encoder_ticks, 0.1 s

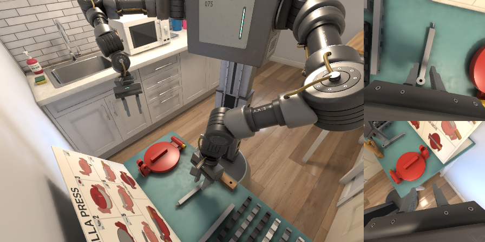R joints 98 48 -121 121 -36 -15 -81, 493 -205 183, 28 41 -87, 82 -57 0, 40. L joints 80 24 -117 95 -50 -24 -37, 534 165 38, 25 -8 -96, -26 -97 1, 28. Torso joints 884. Base. Camera 796 328 627, -56 -49 -67, -61 79 -7
3162,2591,669,3428,1642,1883,1126,40,2957,2319,722,3134,1478,1776,1624,28,884,0,0,2048

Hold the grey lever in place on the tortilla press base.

3162,2590,669,3429,1642,1882,1126,40,2945,2299,717,3079,1474,1823,1606,28,884,0,0,2048
